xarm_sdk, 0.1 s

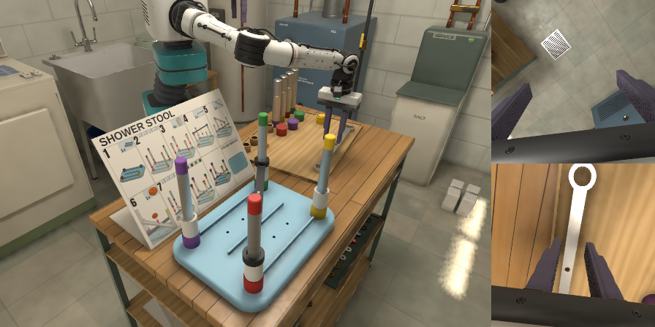R 436 -560 84, -1 0 -100, -61 80 1, 35. L 420 308 340, 0 0 -100, 0 100 0, 128. Base. Camera -196 -1351 618, 30 78 -55, 93 -37 0
right.set_servo_cartesian([435.7, -559.8, 83.9, 179.7, -0.4, -142.7])
right.set_gripper_position(234)
left.set_servo_cartesian([420.4, 307.8, 340.4, 180.0, 0.0, -179.9])
left.set_gripper_position(850)
base.move(0.0, 0.0, 0.0)

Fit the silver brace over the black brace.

right.set_servo_cartesian([451.3, -549.7, 72.1, 180.1, -0.1, -143.0])
left.set_servo_cartesian([420.1, 307.8, 340.5, 180.0, 0.0, -179.9])
